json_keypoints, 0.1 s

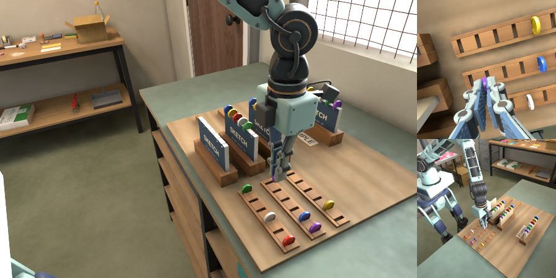R 557 -97 75, 1 0 -100, -19 -98 0, 4. Base. Camera 212 -377 457, 45 70 -56, 81 -58 -7
{"arm": {"points": [556.5, -97.5, 195.4, 559.6, -85.4, 75.4, 555.1, -108.8, 75.3]}, "base": [0.0, 0.0, 0.000]}

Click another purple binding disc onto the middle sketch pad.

{"arm": {"points": [558.0, -79.9, 240.0, 560.3, -69.7, 120.1, 556.5, -89.3, 120.0]}, "base": [0.0, 0.1, 0.000]}
